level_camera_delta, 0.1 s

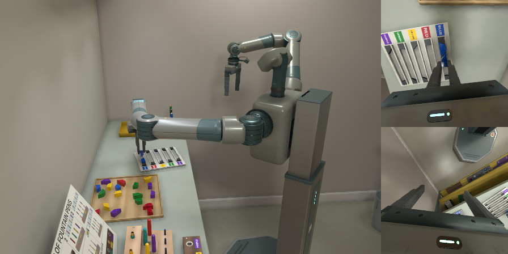R 259 583 2022, 0 100 0, -56 0 -83, 128. L -267 818 1668, 0 100 0, -95 0 -31, 19. Base. Camera 886, 0 38 93, 100 0 0

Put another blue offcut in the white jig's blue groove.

R500500500500500500500 L499505499500500500481 B500500500
